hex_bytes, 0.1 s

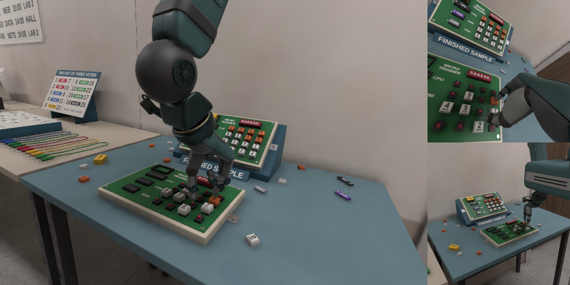R -4 209 365, -14 99 4, 82 10 56, 22, tips 16 21 125, 15 72 126, 6 43 74. Base. Camera 272, 2 29 96, 100 -5 0

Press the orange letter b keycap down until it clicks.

7FA7F9823800800800C6F800800800800800800800800800800800800
